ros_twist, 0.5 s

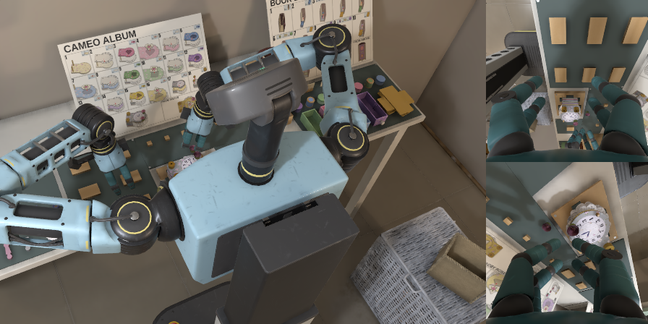R 403 -37 105, 10 18 -98, -86 52 0, 15, tips 18 -16 131, 19 15 131, -19 15 131, -19 -15 131. L 349 188 140, 0 -18 -98, 100 -1 0, 70, tips 19 43 131, 19 -43 131, -19 -43 131, -19 43 131. Base. Camera -371 351 1204, 48 -36 -80, -46 -88 12

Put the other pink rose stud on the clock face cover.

right_twist: {linear: {x: 0.090, y: -0.040, z: -0.064}, angular: {x: -0.01, y: 0.01, z: -1.35}}
right_gripper: {position: 0.027}
right_thumb: {thumb_x: 0.000, thumb_y: 0.000, thumb_z: 0.000}
right_index: {index_x: 0.000, index_y: 0.000, index_z: 0.000}
right_middle: {middle_x: 0.000, middle_y: 0.000, middle_z: 0.000}
right_ring: {ring_x: 0.000, ring_y: 0.000, ring_z: 0.000}
left_twist: {linear: {x: -0.001, y: 0.000, z: 0.000}, angular: {x: 0.00, y: 0.00, z: 0.00}}
left_gripper: {position: 0.070}
left_thumb: {thumb_x: 0.000, thumb_y: 0.000, thumb_z: 0.000}
left_index: {index_x: 0.000, index_y: 0.000, index_z: 0.000}
left_middle: {middle_x: 0.000, middle_y: 0.000, middle_z: 0.000}
left_ring: {ring_x: 0.000, ring_y: 0.000, ring_z: 0.000}
cmd_vel: {linear: {x: 0.000, y: 0.000}, angular: {z: 0.000}}
